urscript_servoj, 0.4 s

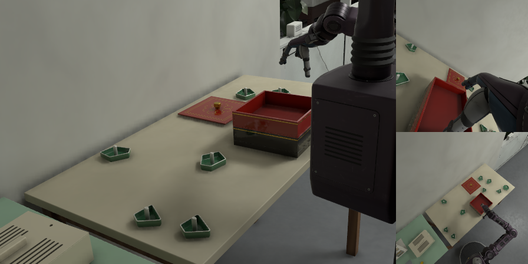R joints 113 89 -98 113 69 -63 38, 475 -401 280, 21 -1 -98, 96 -17 21, 81, tips 12 -11 103, 20 89 104, 5 90 105, -8 33 56, -18 32 50. Torso joints 648. Base. Camera -297 708 673, 68 -62 -40, -70 -71 -8
servoj([1.9802, 1.5570, -1.7123, 1.9701, 1.1988, -1.1019, 0.6673])
rq_move(0)
set_thumb([0.012, -0.011, 0.103])
set_index([0.020, 0.089, 0.104])
set_middle([0.005, 0.090, 0.105])
set_ring([-0.008, 0.033, 0.056])
set_little([-0.018, 0.032, 0.050])
set_torso([0.648])
set_base([0.000, 0.000, 0.0000])

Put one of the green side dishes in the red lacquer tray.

servoj([1.9750, 1.5496, -1.6971, 1.9920, 1.3305, -1.2162, 0.5623])
set_thumb([0.012, -0.010, 0.103])
set_middle([0.006, 0.090, 0.105])
set_little([-0.017, 0.032, 0.051])
set_base([0.000, 0.000, -0.0003])
